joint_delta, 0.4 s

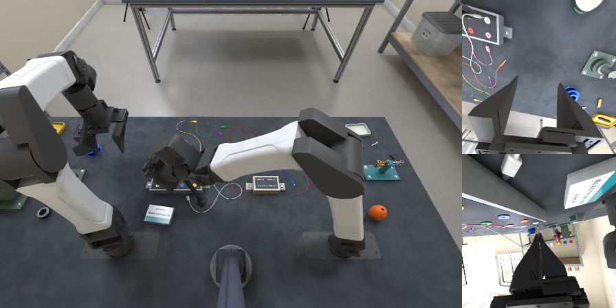R joints 72 25 105 -7 88 0, 222 213 58, 23 80 -56, -96 29 2, 4. L joints -14 4 102 74 87 -12, 298 360 114, 0 -5 -100, -4 100 -5, 75. Head 0 54. Camera -87 0 635, 58 0 -81, 0 -100 0

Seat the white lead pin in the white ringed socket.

R500505503492500489496 E500500
